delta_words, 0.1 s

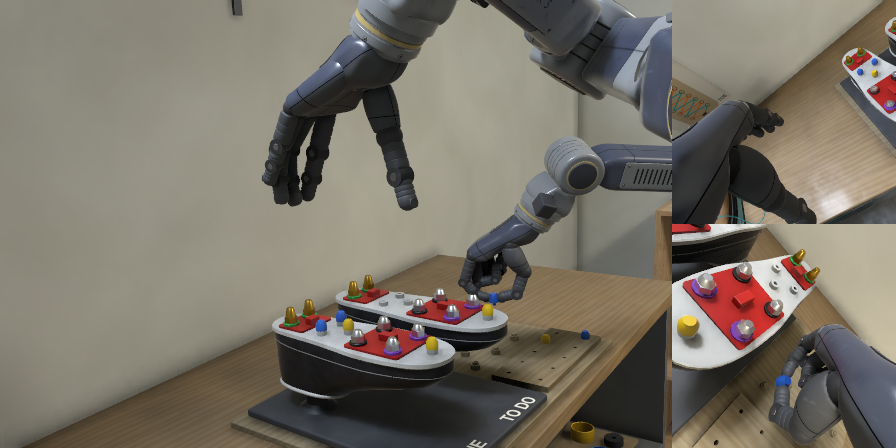R 217 351 1022, 0 100 0, -92 0 39, 3, tips 18 33 106, 19 59 108, 7 44 65, -10 41 57, -21 40 52. L 7 101 620, 0 100 0, 77 0 -64, 96, tips 15 12 123, 21 -106 124, 4 -106 125, -13 -107 122, -28 -104 102. Base. Camera 482, -1 20 98, 100 6 0

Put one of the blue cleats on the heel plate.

R left 51 up 28 near 5 ccw 1 close 2t501505497i501493497m500501498r500501499l500500500 L right 0 tipaway 0 B500500500
